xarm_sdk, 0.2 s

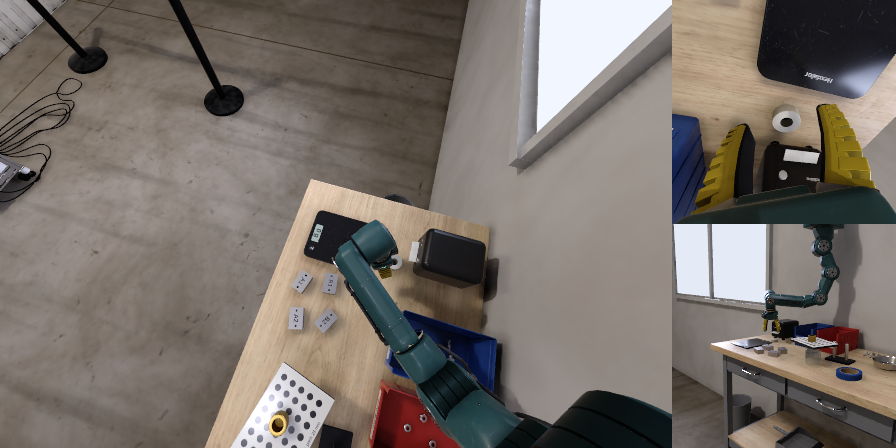R 140 -259 85, -20 -12 -97, 51 -86 1, 69. Base. Camera 216 -54 818, 10 -35 -93, -96 -29 0
arm.set_servo_cartesian([140.4, -258.9, 84.9, 179.7, 13.5, 30.5])
arm.set_gripper_position(641)
base.move(0.0, 0.0, 0.0)

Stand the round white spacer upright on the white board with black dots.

arm.set_servo_cartesian([109.0, -272.8, 84.4, 179.9, 14.7, 29.8])
arm.set_gripper_position(636)
